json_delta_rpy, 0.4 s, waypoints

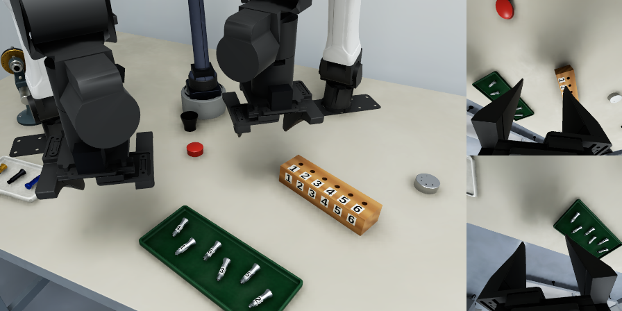R 345 -189 117, 1 -1 -100, 6 100 -1, 75. L 269 50 115, 2 2 -100, 4 100 2, 75. Camera 787 -128 477, -77 19 -61, 24 97 1

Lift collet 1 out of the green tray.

{"right": {"position": {"x": 4.6, "y": 6.0, "z": -3.3}, "rotation": {"roll": 0.0, "pitch": 0.0, "yaw": -4.8}, "grip": 0.38}, "left": {"position": {"x": 0.1, "y": 3.8, "z": -0.1}, "rotation": {"roll": -0.5, "pitch": -0.7, "yaw": -3.4}, "grip": 0.33}}
